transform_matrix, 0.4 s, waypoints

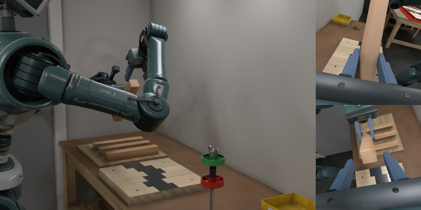R 444 32 355, -1 70 -71, 100 1 0, 58. L 439 154 245, 2 -97 -25, -100 -3 1, 34. Base. Camera -153 -1319 549, 44 88 -20, 89 -45 0
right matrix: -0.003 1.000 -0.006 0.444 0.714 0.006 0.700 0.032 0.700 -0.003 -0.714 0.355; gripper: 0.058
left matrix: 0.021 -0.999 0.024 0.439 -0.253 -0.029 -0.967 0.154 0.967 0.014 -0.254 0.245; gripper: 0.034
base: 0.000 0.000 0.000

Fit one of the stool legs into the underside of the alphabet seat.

right matrix: 0.003 1.000 -0.031 0.441 0.706 0.020 0.708 0.083 0.708 -0.024 -0.706 0.297
left matrix: 0.015 -1.000 0.016 0.439 -0.252 -0.020 -0.967 0.152 0.967 0.011 -0.253 0.246; gripper: 0.000
